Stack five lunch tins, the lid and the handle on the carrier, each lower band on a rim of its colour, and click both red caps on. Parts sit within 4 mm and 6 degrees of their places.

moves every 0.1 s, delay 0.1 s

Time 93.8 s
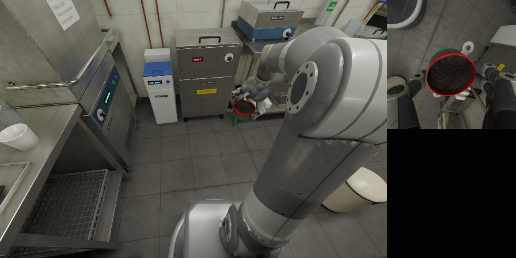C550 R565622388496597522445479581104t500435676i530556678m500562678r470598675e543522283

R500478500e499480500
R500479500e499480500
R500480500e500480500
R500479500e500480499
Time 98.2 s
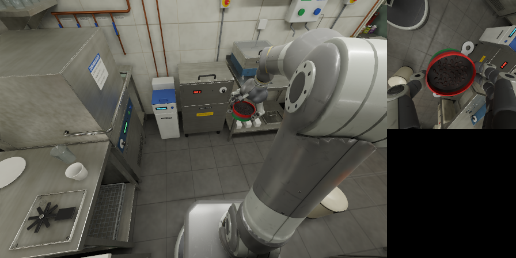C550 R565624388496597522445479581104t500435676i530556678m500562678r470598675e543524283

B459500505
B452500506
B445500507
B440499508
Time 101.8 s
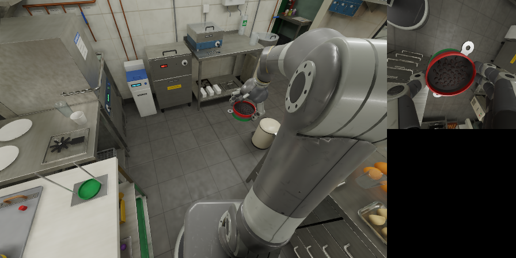C550 R565624389496597522445479581104t500435676i530556678m500562678r470598675e543524283

B444503452
B442503451
B440503450
B438503449
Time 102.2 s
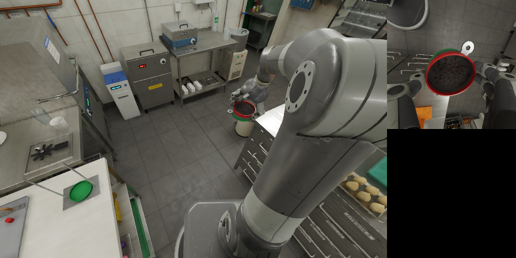C550 R565624389496597522445479581104t500435676i530556678m500562678r470598675e543524283

B436503447
B434503445
R500498499 B433504443
B432504442
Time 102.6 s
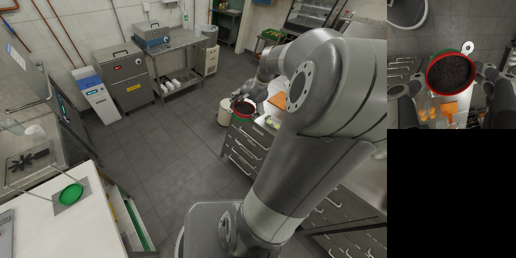C550 R565624388496597522445479581104t500435676i530556678m500562678r470598675e543524283

B431504443
R499499500 B429504442
B428504440
B428505439
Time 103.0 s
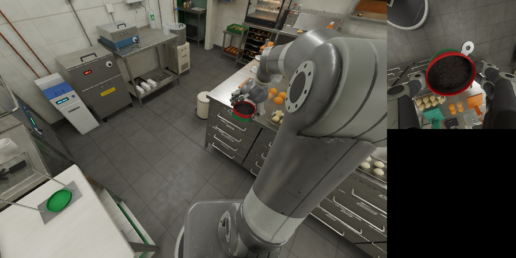C550 R565624389496597522445479581104t500435676i530556678m500562678r470598675e543524283

B427505438
B426505440
B426505440
B426505439
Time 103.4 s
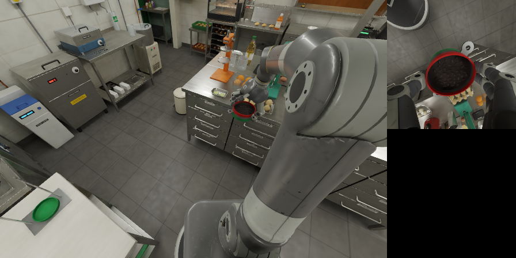C550 R565624389496597522445479581104t500435676i530556678m500562678r470598675e543524283

B426505440
B426505439
B426505439
B426505440
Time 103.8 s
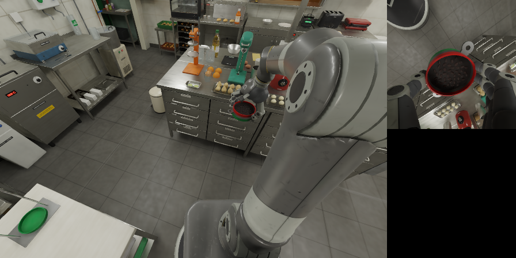C550 R565624389496597522445479581104t500435676i530556678m500562678r470598675e543524283

B427504441
B428504441
B429504441
B429504442
